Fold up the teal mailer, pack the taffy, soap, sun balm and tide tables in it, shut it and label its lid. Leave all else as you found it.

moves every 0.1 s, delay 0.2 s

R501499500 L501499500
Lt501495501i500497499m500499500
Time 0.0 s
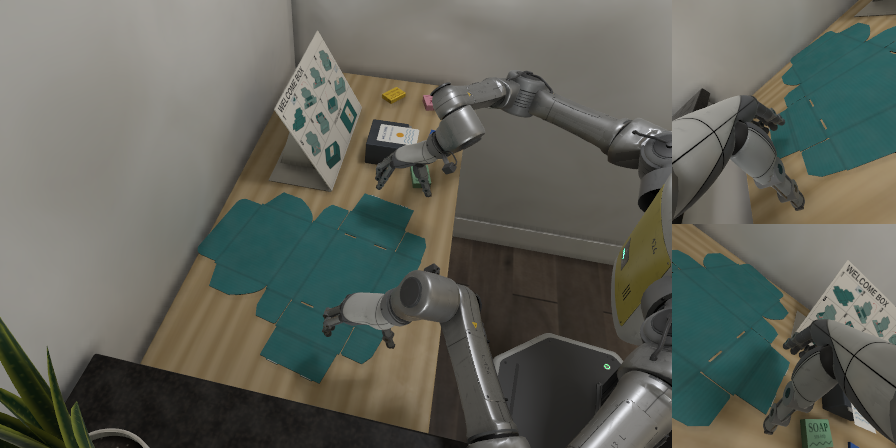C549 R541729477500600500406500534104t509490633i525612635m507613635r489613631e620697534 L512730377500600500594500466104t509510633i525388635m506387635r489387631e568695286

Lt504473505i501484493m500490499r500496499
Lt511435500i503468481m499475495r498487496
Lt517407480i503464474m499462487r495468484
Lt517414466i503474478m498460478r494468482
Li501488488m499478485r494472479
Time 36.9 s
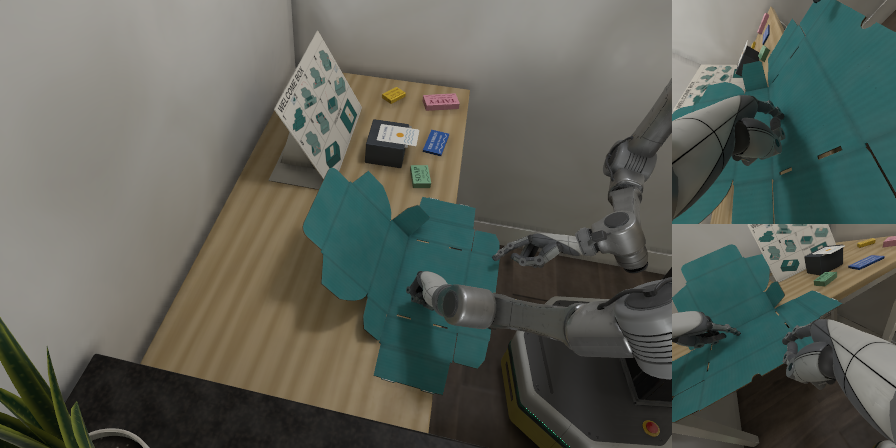C549 R612754419439566456441499580000t527585602i531618631m506544570r489541563e693730500 L544754406461592504497503400000t527415602i530379630m505456570r489460563e607649334

R484538483504499501500
R474517496500499499500 Li508514504
R475491505
R482474507e485498506 Li507515504
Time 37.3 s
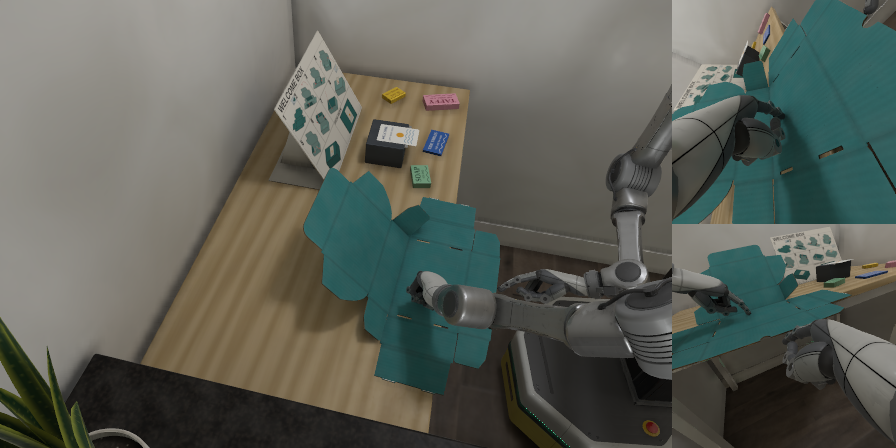C549 R606764412438568460440491579000t527585602i530617632m506544570r489541563e688730490 L544754406461592504498504400000t527415602i532379630m505456570r489460563e607649334

R486467506501499499500i503503499e481497507
R483468510510492496500i504504498e475495512
R478473516519486493500e469493518
R474481520523482491500i505505498e463491522
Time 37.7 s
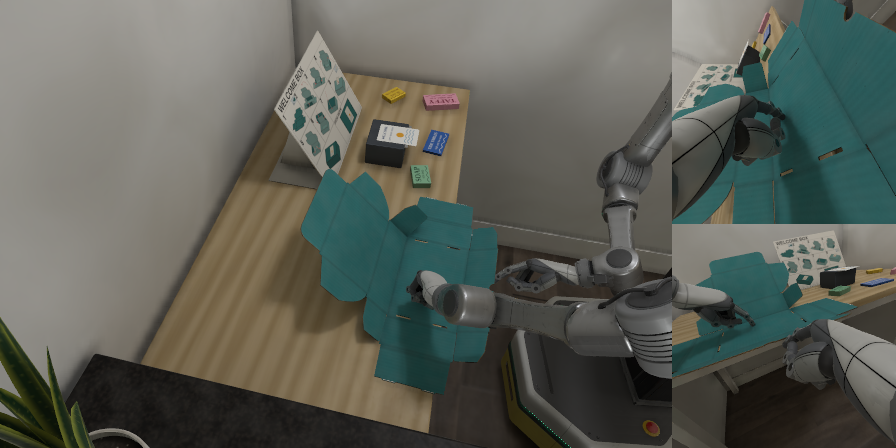C549 R601752416443574463434486574000t527585602i528613633m506544570r489541563e681728494 L544754406461592504498503400000t527415602i531381631m505456570r489460563e607650334

R471487522524480490500i506508497e460488525 L504509498494502500500i508514503
R470494524524480490500e460485526
R471501523523480491500i505509496e462483526 Li507515504
R477504518517484494500i504510496e470485521
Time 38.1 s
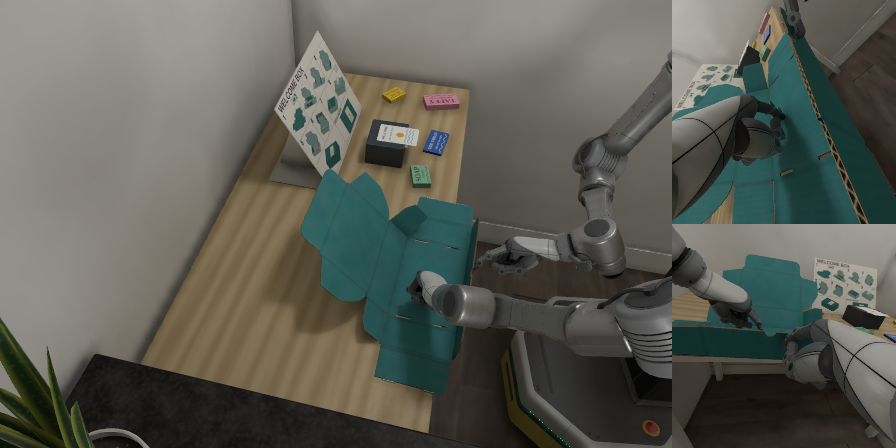C549 R590749426463591480415475546000t527585602i531613633m506544570r489541563e665724503 L544754407461592504498503400000t527415602i531381631m505456570r489460563e607649334

R485504513511490496500i503511495
R501498505506495497500
R517491498i500507497
R527491493i500506498
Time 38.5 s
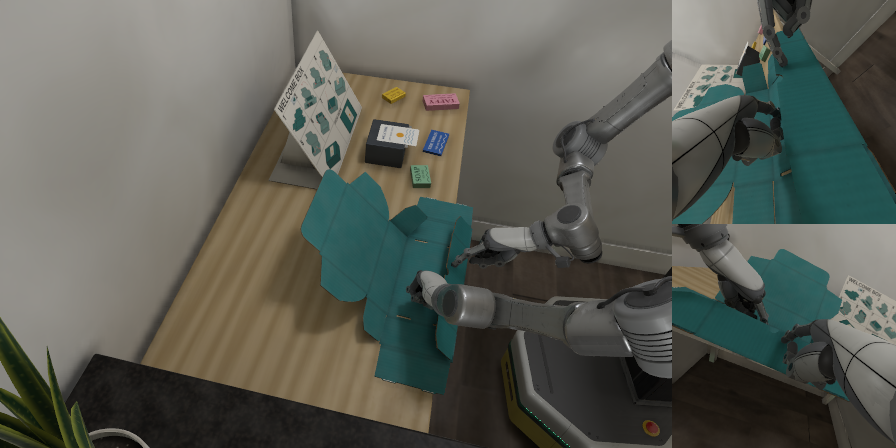C549 R587749429470595489408474530000t527585602i535622629m506544570r489541563e657720509 L544754406461592504497503400000t527415602i531381631m505456570r489460563e607649334

R530497492i498502500e512506496
R530505492e512506496 Li507515504
R528511492i497498501e514507496
R519508495i498497502
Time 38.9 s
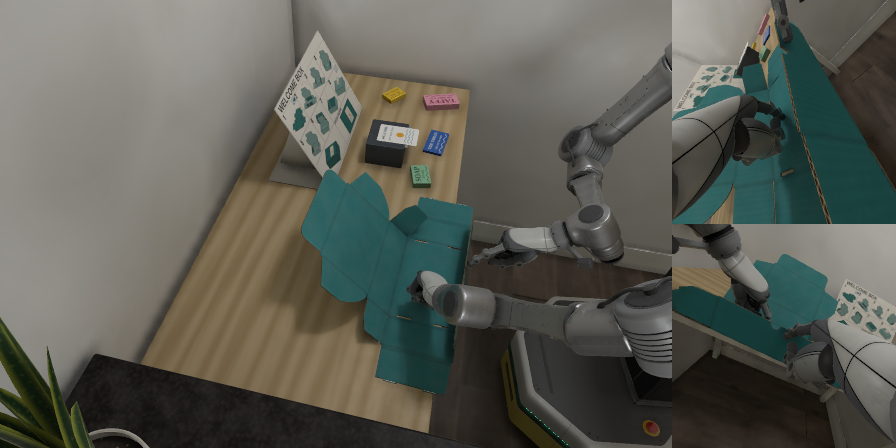C549 R598748426470595489408474530000t527585602i533625628m506544570r489541563e663722507 L544754406461592504497503400000t527415602i531381631m505456570r489460563e607649334

R507503499i498495502 Li507515503
Ri499495502
Li506515503
hold
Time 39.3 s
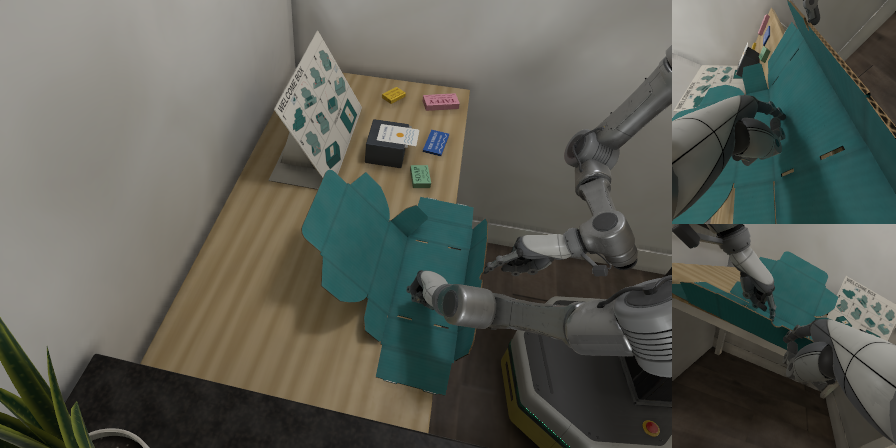C549 R603751425470595489408475530000t527585602i531620631m506544570r489541563e666724506 L544754407461592504497504400000t527415602i532382631m505456570r489460563e607649334

hold
L502510498i505515504
R500499501
hold
R500500501 Li504514504
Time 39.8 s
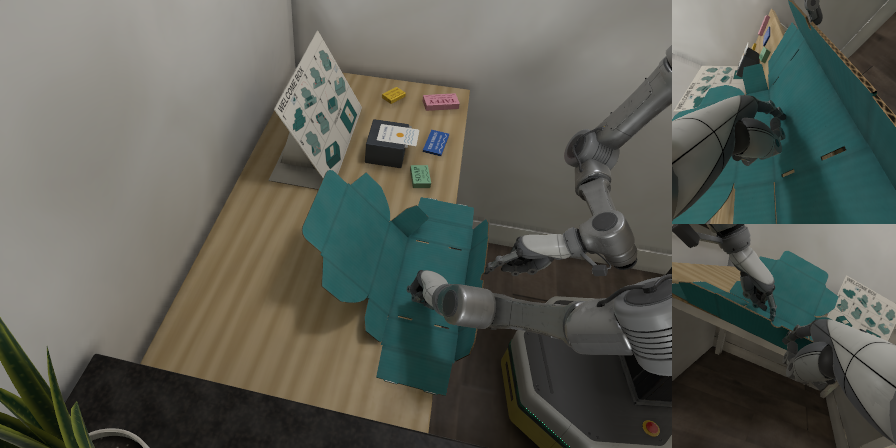C549 R603751425470595489408475530000t527585602i531619631m506544570r489541563e666724506 L544754407461592505497504400000t527415602i532382631m505456570r489460563e607648335

Li504513504
hold
R507498510501497500500
R521495528503493499500
R529494543504490497500e512495551 Li504513503
R527495551505489497500e511488559 Li503513503
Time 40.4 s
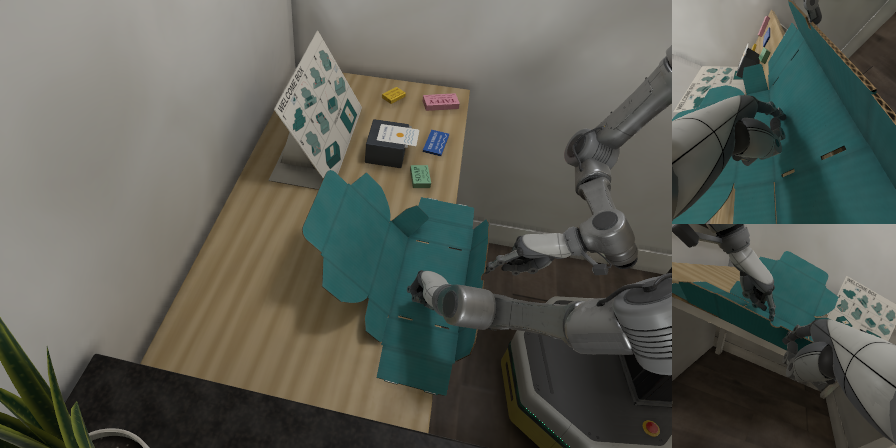C549 R606750428471595489407475527000t527585602i531619631m506544570r489541563e668724513 L544754406461592505496504400000t527415602i532382631m505456570r489460563e606648335

R522497554506489497500e510482562
R515499555506490497500e510476564 Li503511503
R509503554505489497500e508470563
R501508550505489497500e504465558 Li503510503
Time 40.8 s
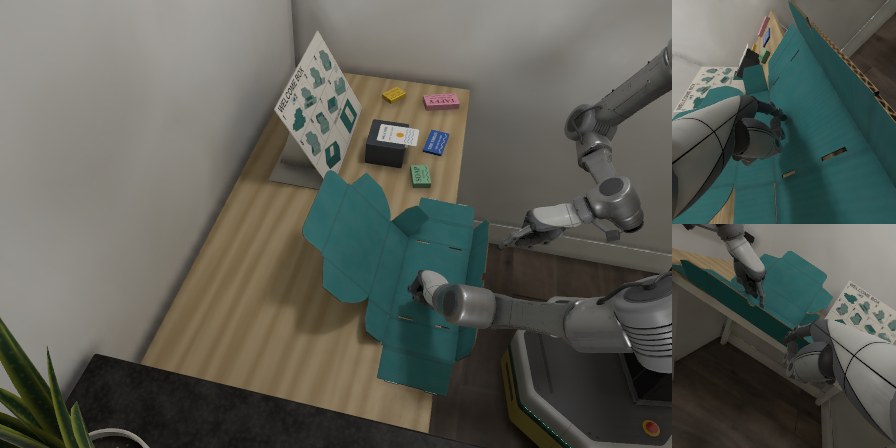C549 R617748453477597493403477508000t527585602i531619631m506544570r489541563e673716540 L545754407461592505496504400000t527415602i532383632m505456570r489460563e606648335

R489511538505490497500
R475510518505492497500 Li503510503
R465504505503494498500
R461493503501496499500e472482504
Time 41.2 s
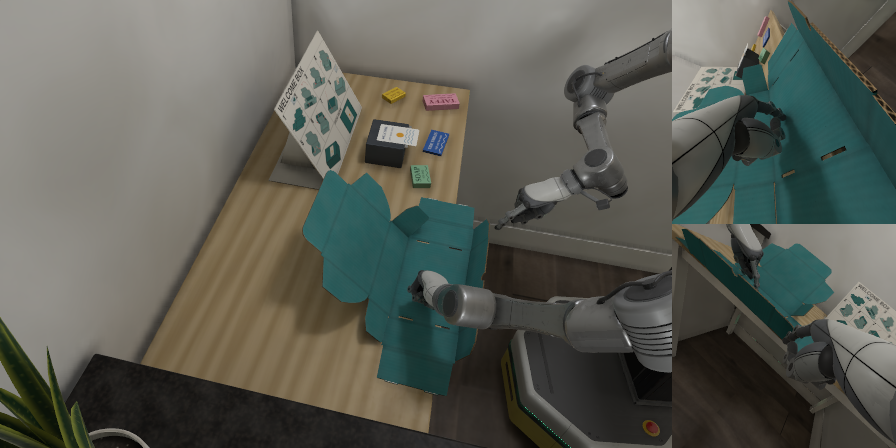C549 R613752469482598497402481491000t527585602i531619631m506544570r489541563e671704557 L545754407461592505496503400000t527415602i532383632m505456570r489460563e606648335

R462485501498496499500e472480505 Li503509503
R464484493496494499500e473483501
R469487483496492500500e473488495
R477491471495491500500e474494487
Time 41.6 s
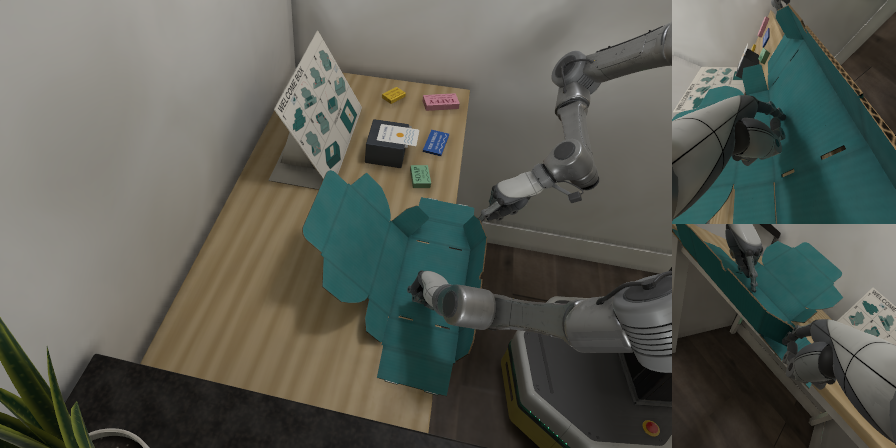C549 R597748468484599494403483484000t527585602i531617632m506544570r489541563e659696559 L545754406462592505496504400000t527415602i531382632m505456570r489460563e606648335

R487496466495491499500i501502499 Li503509502
R498502469495491498500
R502503489496493499500i501503499
R500499520
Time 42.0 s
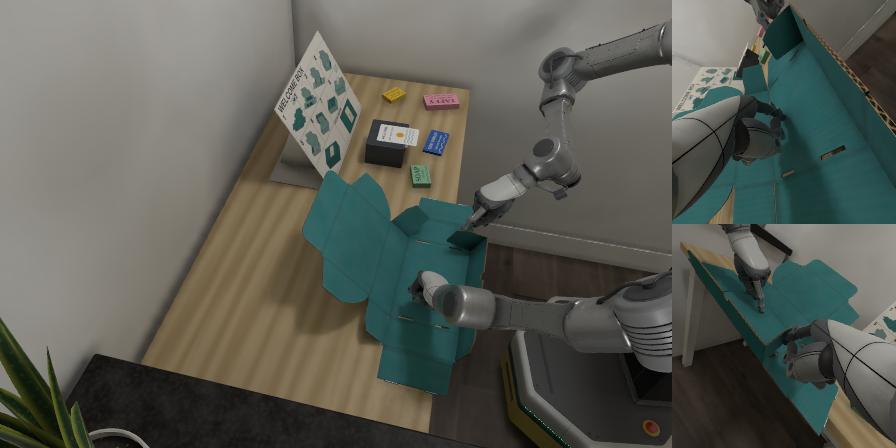C549 R590746456486598487405483473000t527585602i530618631m506544570r489541563e651695553 L545754406462592505496504400000t527415602i531382631m505456570r489460563e606648335

R503497540498500500500i501501500e519482532
R515501541496503500500e532488533
R525503532489509500500i500499501e549504525
R530502518478519501500i499499500e569524512
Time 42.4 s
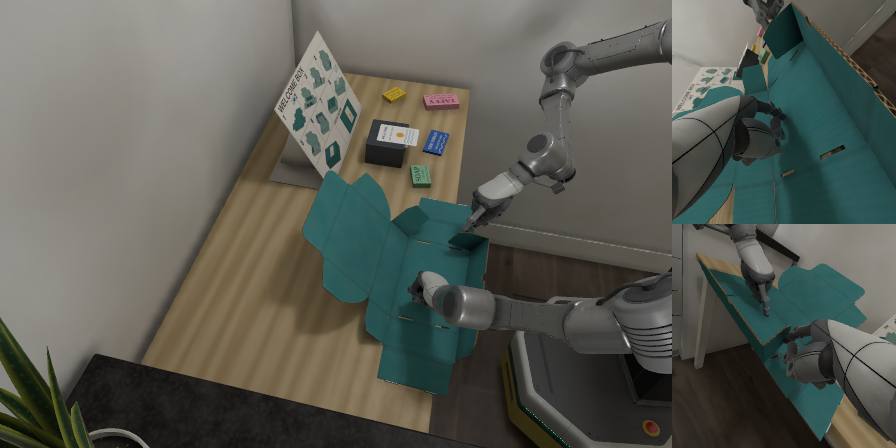C549 R592746465487598483406483471000t527585602i531620631m506544570r489541563e659690564 L545754406462592505496504400000t527415602i531382631m505456570r489460563e606648335

R531497507471525501500e581537497
R530492500469527501500i500499500e586541482 Li503509503
R528488496468528501500e586540469
R526484494468528502500e584537457 Li503508503
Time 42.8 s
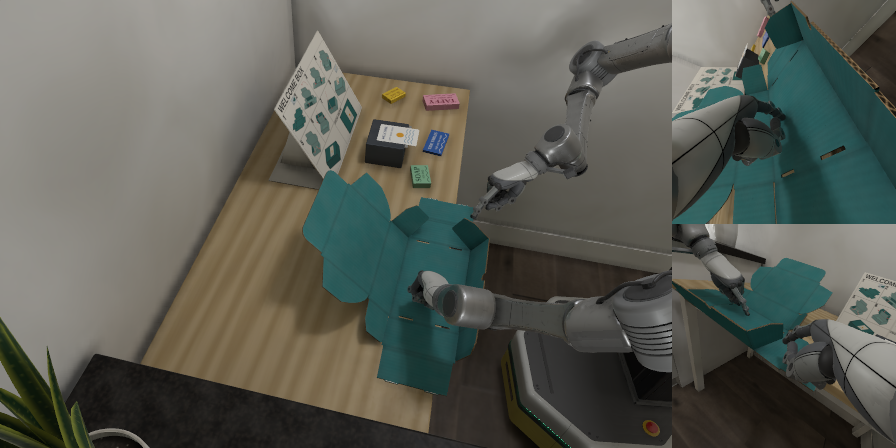C549 R605745471478587456403478505000t527585602i531619631m506544570r489541563e692703565 L545754406461592505496503400000t527415602i531382631m505456570r489460563e606648335

R519484495475523501500e567528457
R509491497487513501500e535514473
Re511505490
hold
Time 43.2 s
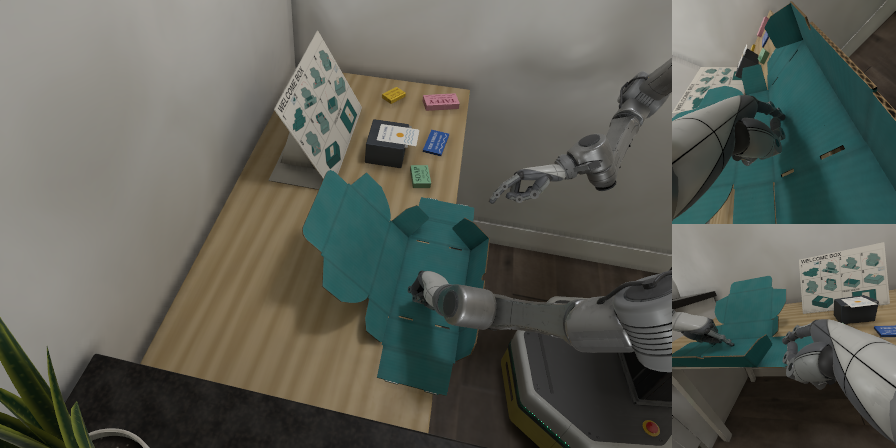C549 R613737468458565437412487545000t527585602i531619631m506544570r489541563e718714550 L545754406461592505496503400000t527415602i531381631m505456570r489460563e606648335

hold
Rt500499502 Li503510503
Rt496486515i498499501m500498509r500498504
Rt491460530i496496503m500506536r500497525
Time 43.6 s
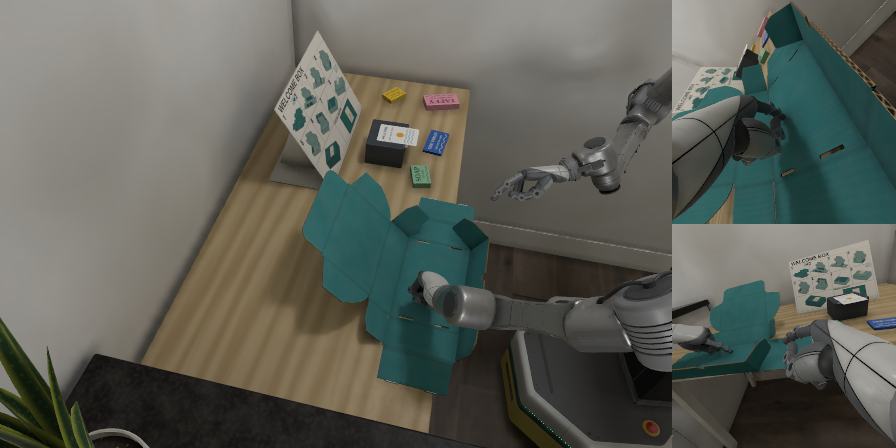C549 R613737468456564437413487547000t527585602i531619631m506544570r489541563e719714550 L545754406461592505496503400000t527415602i531381631m505456570r489460563e606648335

Rt486431532i494494504m500539560r499524559
Rt486422518m501561555r498564563 Li504510503
Rt490442503m501556529r499568542
Rt495467495m501531505r501551510
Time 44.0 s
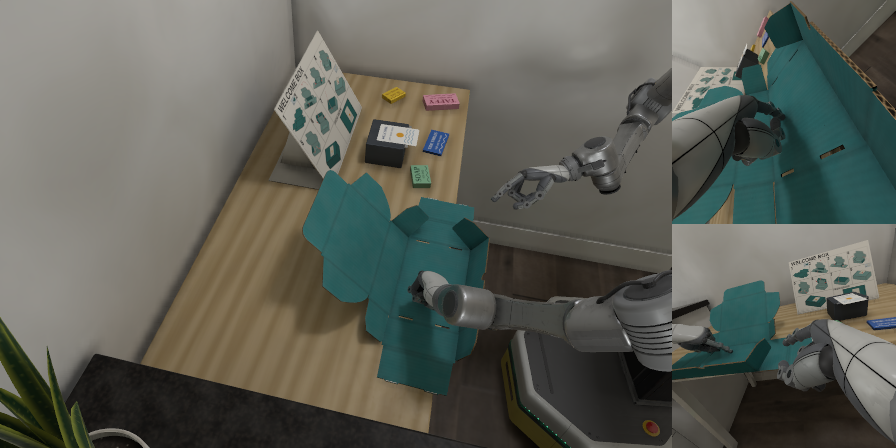C549 R613737468456564437413487547035t516536636i526615634m505560620r488546608e719714550 L545754406461592505496503400000t527415602i531381631m505456570r489460563e606648335

Rm500518500r501521498
Rr501509498
Rm500507500r500504499
R500503500499500500500t501504501i500501500m500497500r500499500
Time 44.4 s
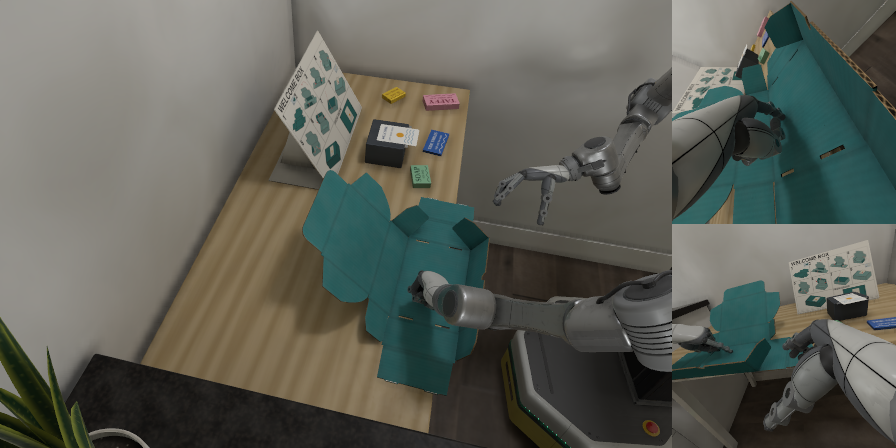C549 R613737468456564437413487547103t509490633i525611635m506609635r489611632e719714550 L545754406461592505496503400000t527415602i531381631m505456570r489460563e606648335

R497521500498501500500t501508501i500497500r500496500
R495539500497501500500m500495500e513510479
R497547500496502501500t501505500i500495500m500495500r500496500e519511472 Li504510502
R499548501496502501500i500496500r500496500e522512466 Li504511502
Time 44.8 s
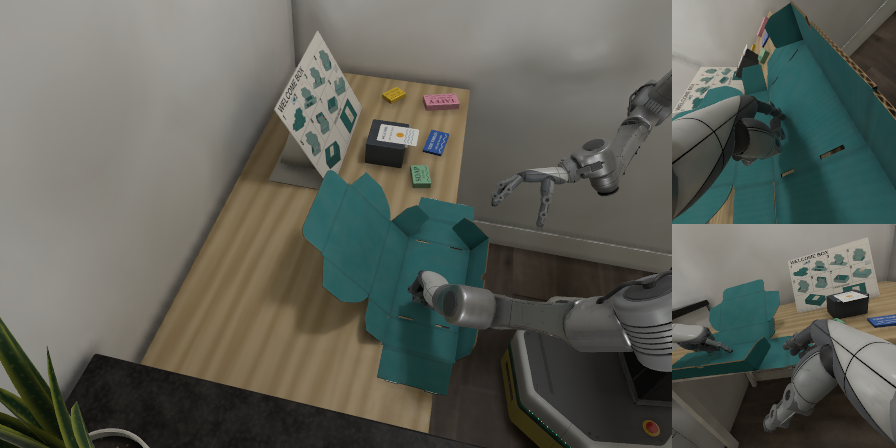C549 R612746468456562435413488548095t510497634i525608636m506608635r489609632e722717545 L545754406461592505496503400000t527415602i531381631m505456570r489460563e606648335

R492542503496502501500t500507501i500496501r500496500e512513465
R480533505497502501500t500499500i500499500r500500499e497514470 Li504512503
R470515506t500499500m500499500r500499500e479510488
R467496505500501500500i500500499e467504509
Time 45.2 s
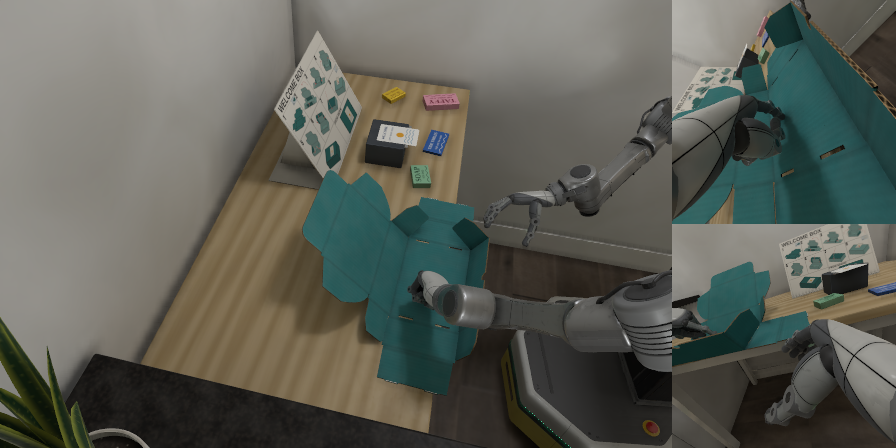C549 R609763468453558433415489551087t510501634i525604636m506605635r489605632e726722530 L545754407461592505496503400000t527415602i531381630m505456570r489460563e606648335

R477476502503502500500e468496523
R491464497507503501500e476493524 Li503512504
R496460488511505503500e481499507
R494462480515508506500i501502500e483509484 Li504513504
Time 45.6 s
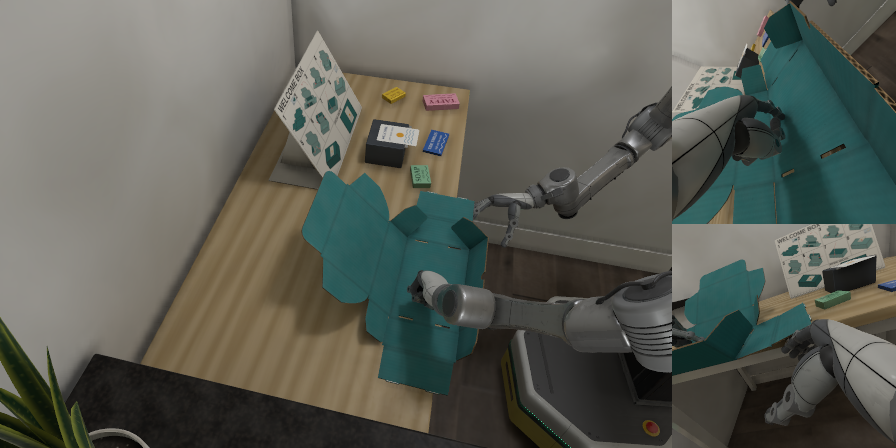C549 R598758470451559435416488553088t510499634i524602636m506604635r489605631e715722537 L544754407461592505496503400000t527415602i531381630m505456570r489460563e606648335

R489468472519513509500e483518458 Li504512504
R485474467522516510500e480520439
R479479467520515509500e474516439 Li504512504
R475484471515511506500e468509451 Li504512504
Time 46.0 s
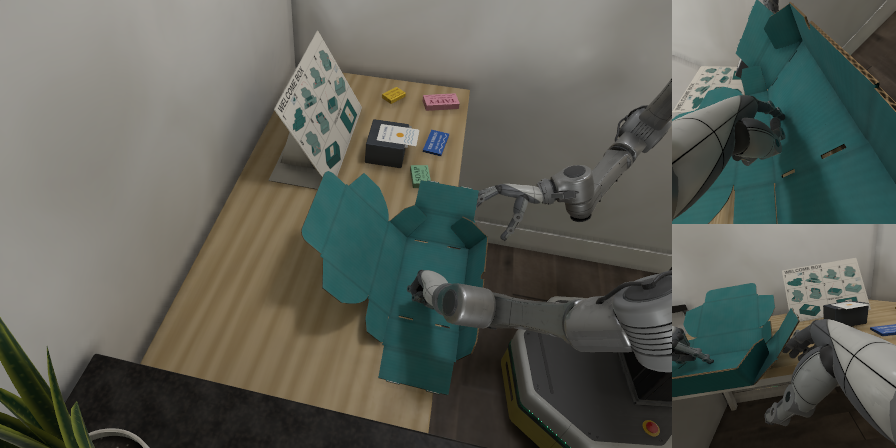C549 R592743460434566464430463560089t510499634i524603636m506604635r489605632e707728521 L544754407461592504496503400000t527415602i531381631m505456570r489460563e606648335

R474488483507503499500i501501500e465502479
R474491495500495494500e465497506
R476492503497491491500i502501500e469495516
R478493503497490491500e473495514
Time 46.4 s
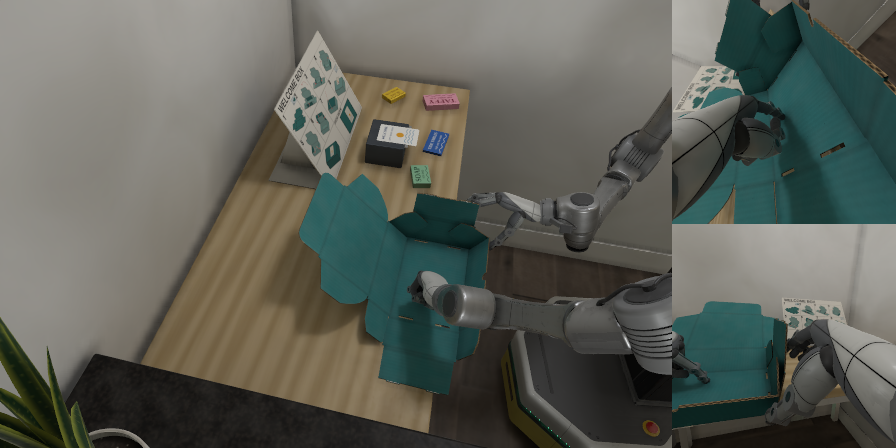C549 R581738453432569477434455559091t510498634i524604635m506604635r489605632e693729511 L544754406461592505496503400000t527415602i531380631m505456570r489460563e606648335

R484494496501491493500i501500500
R491495489505494496500
R493498485508497495500t501503501
R493501483510499492500t501504501i502499500e469494488 Li505512503
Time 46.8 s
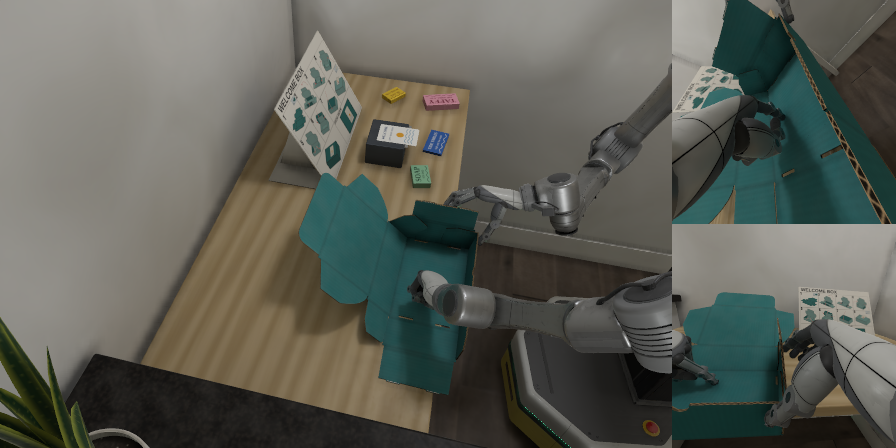C549 R575736451443577470422462550093t510496633i524605635m506604635r489605632e683728514 L544754407461592505496503400000t527415602i531381631m505456570r489460563e606648335

R492504483512502488500t501505501e460490485
R492506485513503486500t500506501i502497501m500499500r500497500e463491477
R495505489509502490500t500510501i501495501m500498500r500494500
Rt500514501i500493501m501496500
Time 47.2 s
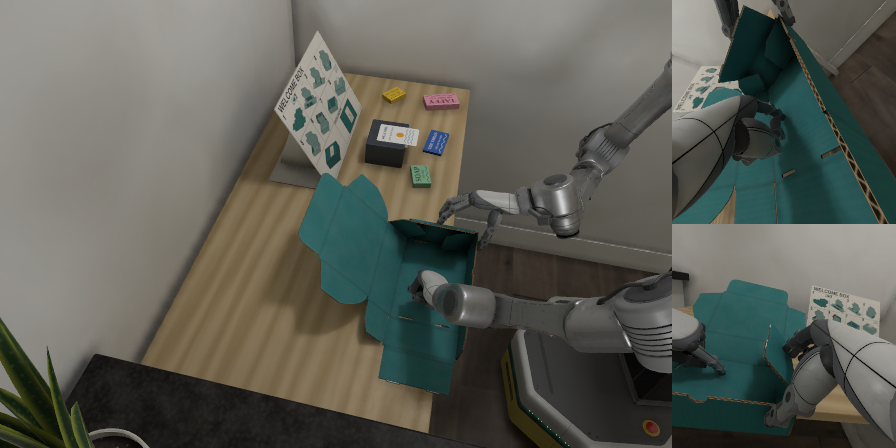C549 R572737446455588485418466546094t510495633i524605635m506604635r489604632e670725507 L544754407461592504496503400000t527415602i531382631m505456570r489460563e606648335

Rt500515501i500492501
Rt500514501
Rt500510502i500495501
Rt500506501i501497501m501496501
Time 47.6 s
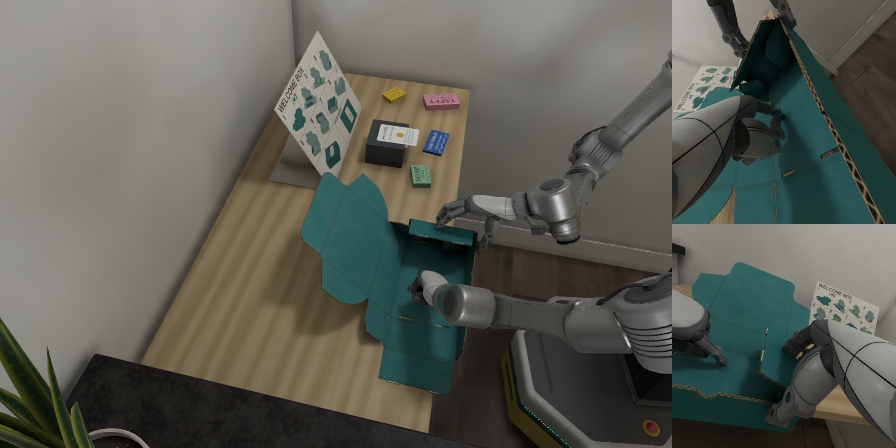C549 R572737445458590488417467546090t510498634i524604635m505605635r489599632e668724505 L544754407461592504496503400000t527415602i531382631m505456570r489460563e606648335

Rt500504501i501498501m501497501 L502509497
Rt500505501i501497501 L502502497
Rt500510501i501494501m501496501 L501494498
Rt500514501i500493501m501495500 L501486499496499500500
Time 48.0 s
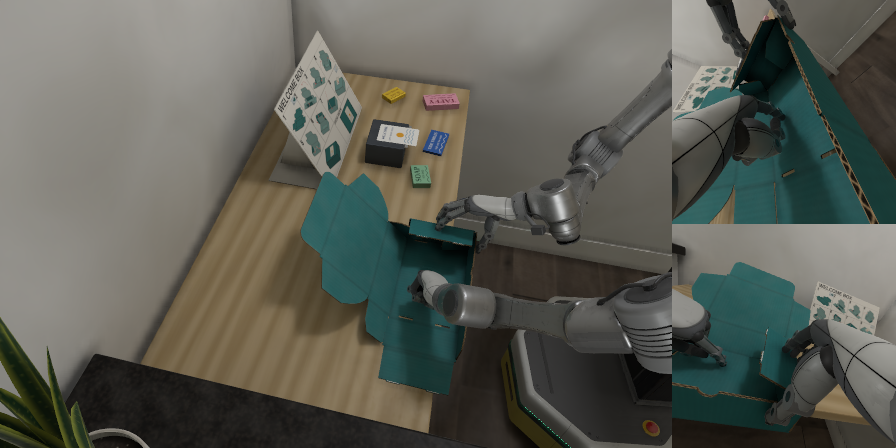C549 R572737445458590488417467545091t510498634i524604636m506605635r489599632e668724505 L545754406461592503497502400000t527415602i531383632m505456570r489460563e607648335

Rt500517501i500491501m500493500 L500477499497497500500i503507501
Rt500516501i500490501 L495459500500490498500i497493498
Rt500512501i500491501 L490445502502482495500i496489497
Rt499504500i500495500m500495500r500499500 L481441505504479494500i495490497
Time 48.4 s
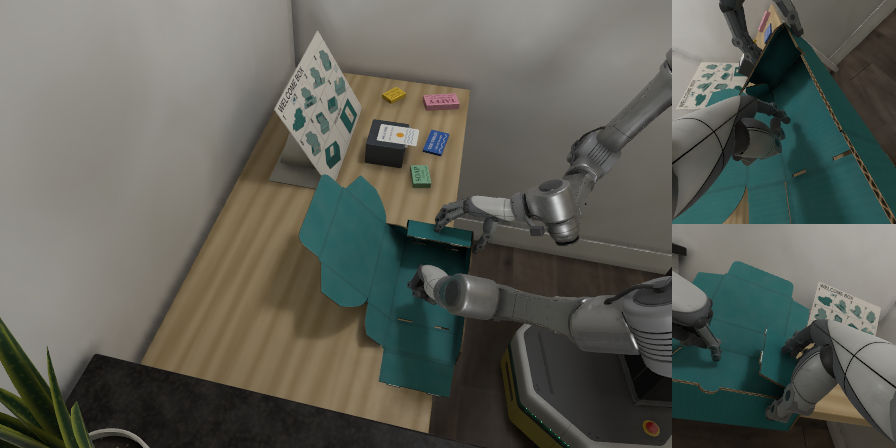C549 R571737444458590488417467545082t511506635i525602636m507604635r489599632e668725505 L542740405464593498508501400000t527415602i535389633m505456570r489460563e608642330

Rt499500499i500497500m500496500 L472445509504478494500
Rt499499499 L462453515504477494500
Rt499499499r500498500 L456460520504477494500i500499500e482482531
Rt499499500m500496501r500497500 L453463522504477494500
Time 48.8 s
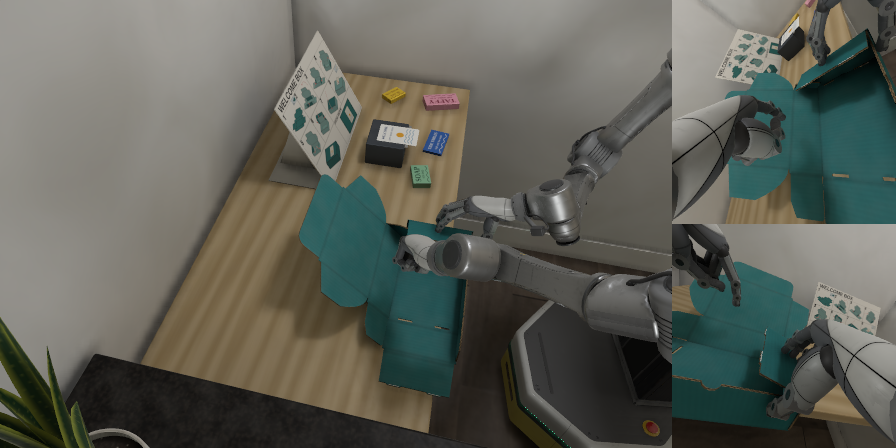C549 R571737444458590488417467545082t511505634i525602636m507603635r489598631e668724505 L529718410475596494541505409000t527415602i531382631m505456570r489460563e607632331

L452463523504477495500
Rt499497500i500501500m500500501r500508500 L452464524504478495500
Rt499497500m500501500 L451468524504478495500
Rt499495499i500502500r500507500 L452484524504479496500
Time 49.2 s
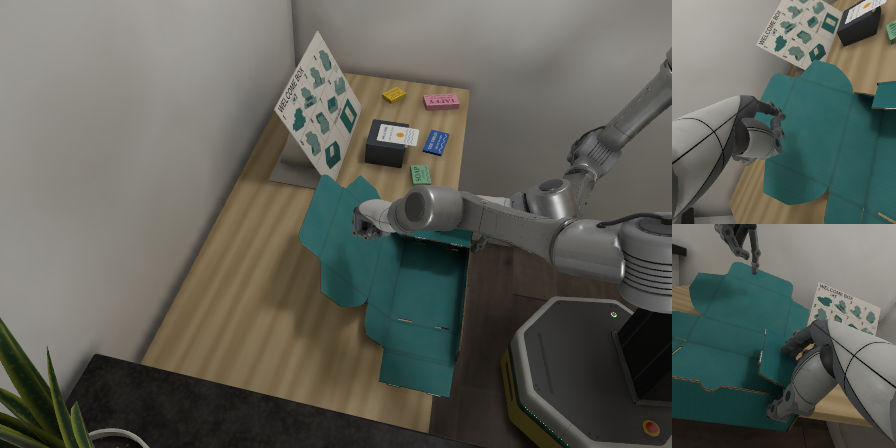C549 R571737444458590488417467545083t511503634i525602636m507603635r489597632e668724505 L511704418485599493566505425000t527415602i531381631m505456570r489460563e599626349

Rm500501500 L455502523503480496500
Ri500501500 L470513516502485498500
L490510507501493500500
hold
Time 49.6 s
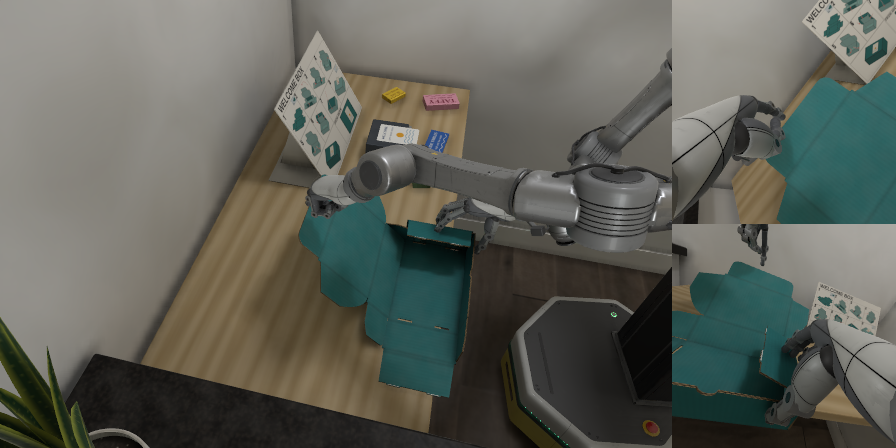C549 R571737444458590488417467545090t510498633i525604636m507605635r489604632e668724505 L493703428495600496585503447000t527415602i531381631m505456570r489460563e594633375

Rm499499501
hold
hold
R500500501500500500500m500497501 L502499501500500500500
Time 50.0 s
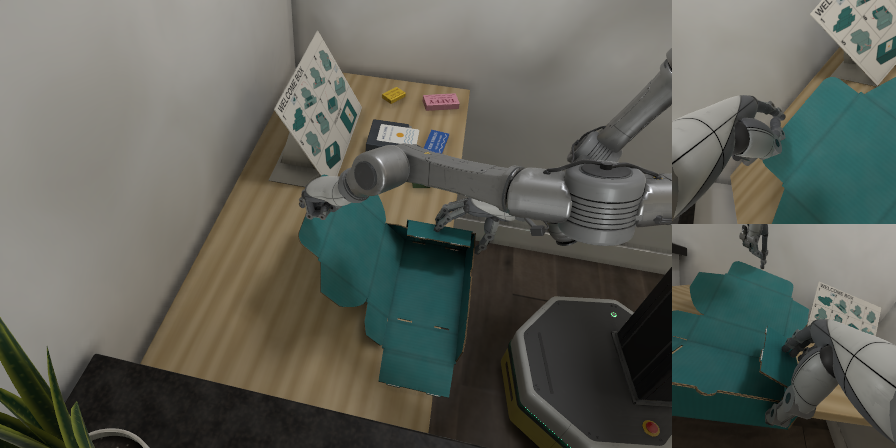C549 R572737444458590488417467545091t510498633i525605635m506606635r489604632e668724505 L493704427494600496586503448000t527415602i531381631m505456570r489460563e594633375

Ri500498500
hold
R502501500m500497500
hold
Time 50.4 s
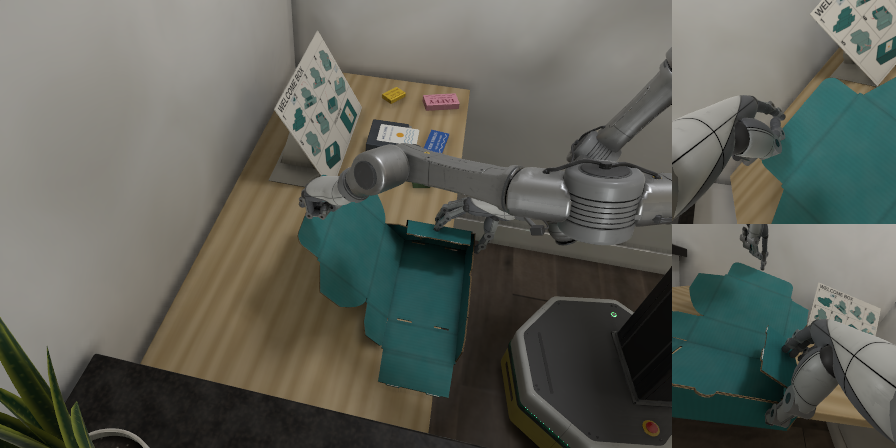C549 R571737444458590488417467545091t510498633i525604635m506605636r489604632e668724505 L493703428494600496586503448000t527415602i531381631m505456570r489460563e594633375

Rt500501501
hold
R502503501i500498501 L501506501500498500500
R503504501499500499500 L499519502501494499500
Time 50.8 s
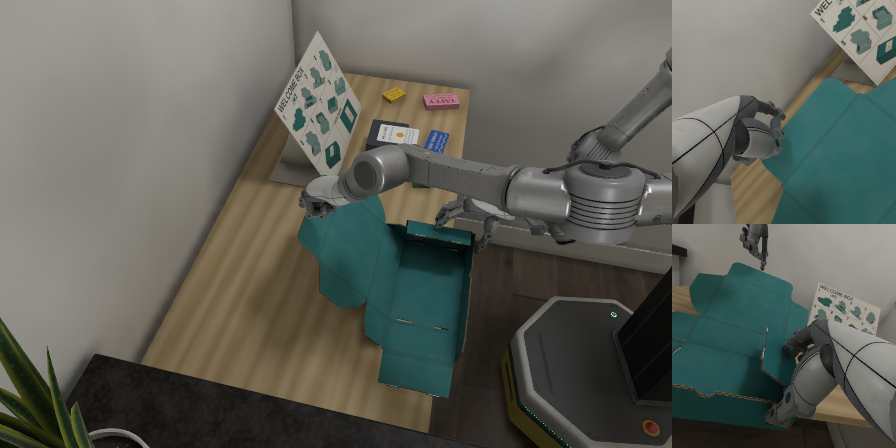C549 R571737444458590488417467545091t510498634i525605635m506604636r489604632e668724505 L493703428494600496586503448000t527415602i531381631m505456570r489460563e594633375

R503505501i500497501 L505518501501493500500
Rm500496500 L518501497501496502500
R502504500500501498500i499496500 L529485492502499504500
L536479490503500505500
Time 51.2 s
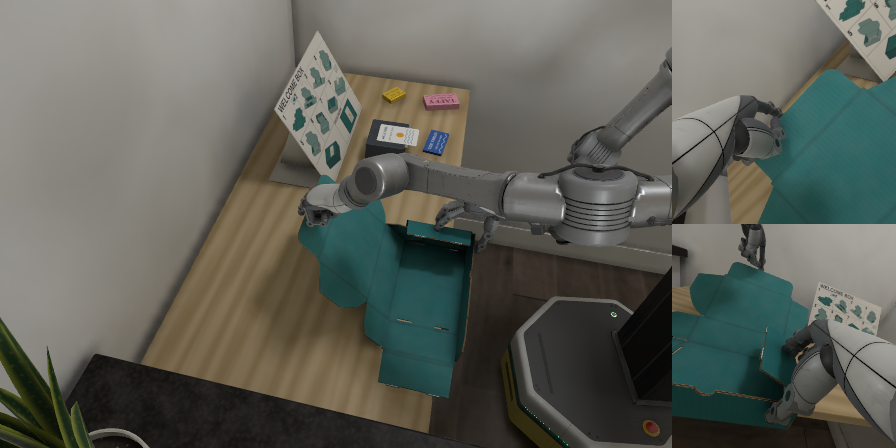C549 R572737445458590487417467545090t510498634i525605636m507605635r489604632e668724505 L496708427493600497589505455000t527415602i531380630m505456570r489460563e594634372

Rm499496500 L538479491503500505500
R502503501500500499500m499495500 L539481491503500505500i500503501e513489455
L539483491503501505500e514494459
L540485491502501505500i500505502
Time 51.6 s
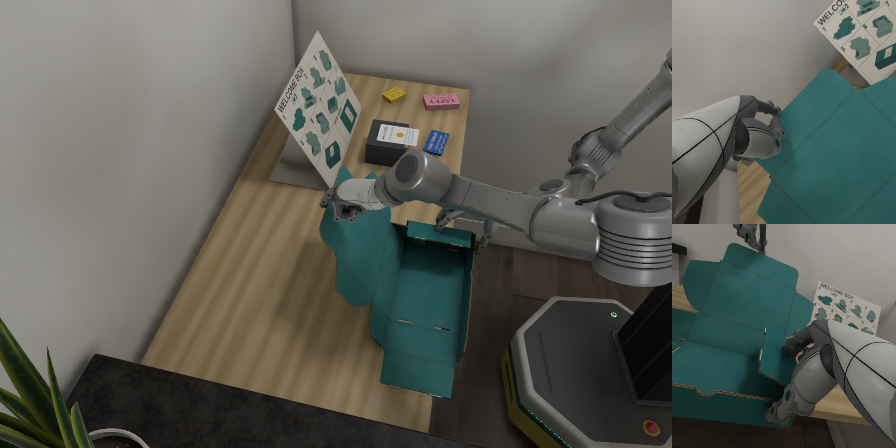C549 R572738444458590488417468545090t510498634i525604635m507605635r489604632e668725505 L510699424484599501589514456000t527415602i531378630m505456570r489460563e598627350

L541488490502501504500
Rt500500499 L542491490502501504500
Rm500495501 L542494490502500505500i500505502
L543497490502500505500e518508471
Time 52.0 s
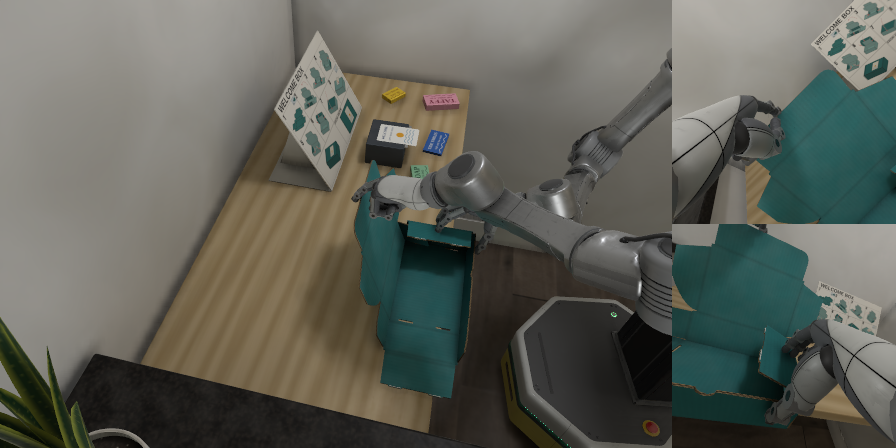C549 R572738444458590488417468545089t510499634i525603635m507605635r489604632e668724505 L529693419475597505586525456000t527415602i531380630m505456570r489460563e606628332

R501503502500500498500i500498501 L536499492502501504500i500504502
R501502502502498496500 L523499496
R499502504505493492500m499494500e482491513 L511499499500500500500
R497502508509487485500e467483523 Li500501500
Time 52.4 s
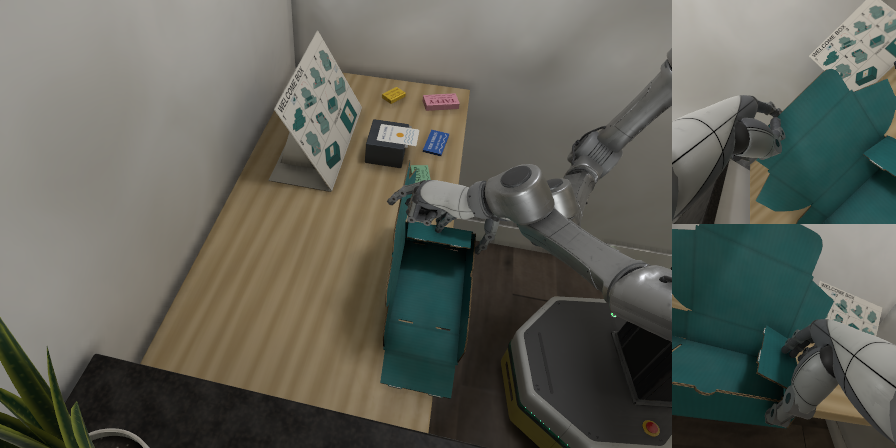C549 R572738444462592489414469542089t510498633i525603636m506604635r489604632e667724505 L541692416469595508585531457000t527415602i531384632m505456570r489460563e613632322

R497501509512484480500e464481518
R497499508511486478500i500501500e466482506 L500500500500500500500
R496497506509489477500m499499502 Li500499500
R496495505508491476500i500502499m499501502e466480493 Li500498500
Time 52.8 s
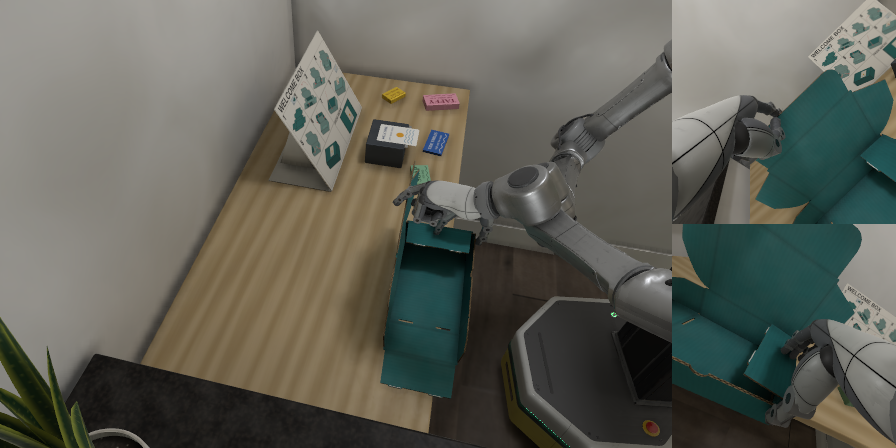C549 R571736447489599499402489519086t510498633i525602636m507599634r489604632e653717512 L541692416469595508585531457000t527415602i531384632m505456570r489460563e613632322

R498496504505494481500m499503502e471481496
R500499504502498490500m500505502 Li500499499
R502501503m500506502 Li500498499
Rm500507501 Li500499499
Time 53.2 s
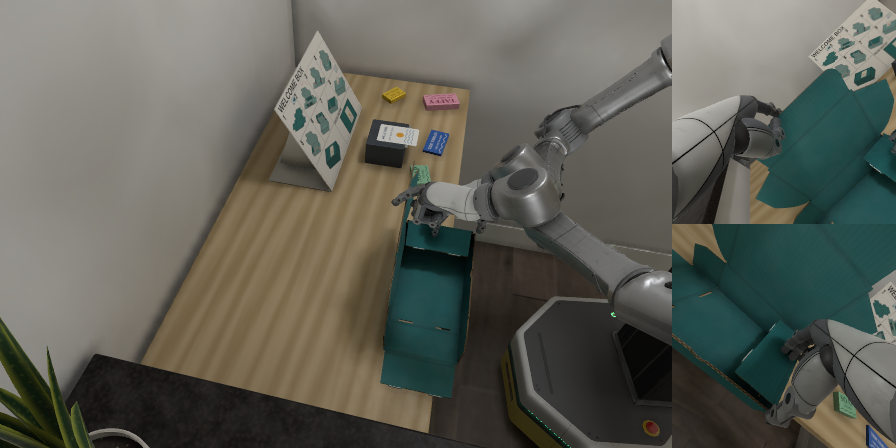C549 R571734448509599506401509511087t510498633i525603635m506598635r489604632e642710510 L541692416469595508585531457000t527415602i531382631m505456570r489460563e613632322

Rm500508500
Rm500508500 Li500501500
R500503503500498499500t501504500i500497500m500501500r500499500 L502497501
R498503505500486499500t501507501i500494500m500496500r500496500 L510482498
